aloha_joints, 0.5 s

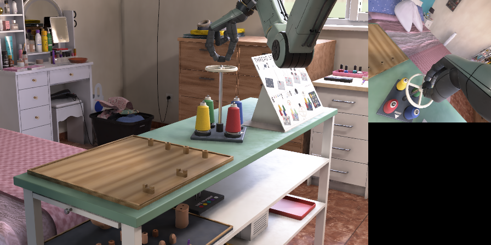R joints 46 35 93 33 -105 -46, 582 -344 284, 0 0 -100, 96 27 0, 19, tips 19 35 149, 31 73 150, 8 73 150, -14 52 67. Torso joints 752. Base. Camera -245 1083 464, 55 -80 -25, -82 -57 1
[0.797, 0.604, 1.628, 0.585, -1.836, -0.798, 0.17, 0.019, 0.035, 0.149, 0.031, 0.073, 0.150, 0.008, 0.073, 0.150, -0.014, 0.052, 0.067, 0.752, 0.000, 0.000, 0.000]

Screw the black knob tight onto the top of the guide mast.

[0.792, 0.596, 1.634, 0.575, -1.829, -0.803, 0.04, 0.020, 0.045, 0.146, 0.030, 0.066, 0.148, 0.008, 0.071, 0.149, -0.014, 0.052, 0.067, 0.752, 0.000, 0.000, 0.000]
